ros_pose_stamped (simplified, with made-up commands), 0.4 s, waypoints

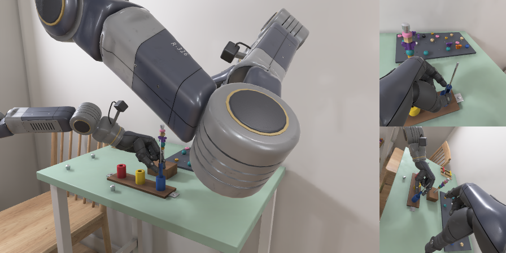R 359 -301 243, 6 16 -99, 34 92 17, 72, tips 15 -12 123, 15 106 124, 6 44 74, -10 40 67, -21 39 59. L 382 -125 75, -1 -69 -73, -100 1 1, 6, tips 16 -31 124, 16 -62 126, 7 -43 68, -10 -41 61, -21 -39 54. Base. Camera -215 -558 391, 84 47 -26, 49 -87 2
right_pose: {position: {x: 0.3593, y: -0.3013, z: 0.2426}, orientation: {x: 0.176, y: 0.981, z: 0.083, w: 0.017}}
right_gripper: {position: 0.0719}
right_thumb: {thumb_x: 0.0151, thumb_y: -0.0123, thumb_z: 0.1230}
right_index: {index_x: 0.0153, index_y: 0.1056, index_z: 0.1238}
right_middle: {middle_x: 0.0060, middle_y: 0.0437, middle_z: 0.0743}
right_ring: {ring_x: -0.0100, ring_y: 0.0400, ring_z: 0.0665}
right_little: {little_x: -0.0211, little_y: 0.0393, little_z: 0.0595}
left_pose: {position: {x: 0.3815, y: -0.1252, z: 0.0754}, orientation: {x: 0.654, y: -0.660, z: 0.258, w: 0.266}}
left_gripper: {position: 0.0061}
left_thumb: {thumb_x: 0.0157, thumb_y: -0.0312, thumb_z: 0.1240}
left_index: {index_x: 0.0156, index_y: -0.0616, index_z: 0.1256}
left_middle: {middle_x: 0.0066, middle_y: -0.0429, middle_z: 0.0676}
left_ring: {ring_x: -0.0097, ring_y: -0.0414, ring_z: 0.0607}
left_little: {little_x: -0.0210, little_y: -0.0391, little_z: 0.0542}
base: {forward: 0.0000, left: 0.0000, turn_left: 0.000}

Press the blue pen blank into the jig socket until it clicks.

right_pose: {position: {x: 0.3592, y: -0.3011, z: 0.2427}, orientation: {x: 0.176, y: 0.981, z: 0.083, w: 0.017}}
right_gripper: {position: 0.0718}
right_thumb: {thumb_x: 0.0149, thumb_y: -0.0120, thumb_z: 0.1231}
right_index: {index_x: 0.0154, index_y: 0.1057, index_z: 0.1241}
right_middle: {middle_x: 0.0059, middle_y: 0.0434, middle_z: 0.0747}
right_ring: {ring_x: -0.0101, ring_y: 0.0402, ring_z: 0.0665}
right_little: {little_x: -0.0214, little_y: 0.0390, little_z: 0.0601}
left_pose: {position: {x: 0.3792, y: -0.1304, z: 0.0753}, orientation: {x: 0.729, y: -0.601, z: 0.248, w: 0.216}}
left_gripper: {position: 0.0064}
left_thumb: {thumb_x: 0.0159, thumb_y: -0.0306, thumb_z: 0.1241}
left_index: {index_x: 0.0153, index_y: -0.0625, index_z: 0.1257}
left_middle: {middle_x: 0.0066, middle_y: -0.0433, middle_z: 0.0737}
left_ring: {ring_x: -0.0097, ring_y: -0.0404, ring_z: 0.0647}
left_little: {little_x: -0.0211, little_y: -0.0386, little_z: 0.0587}
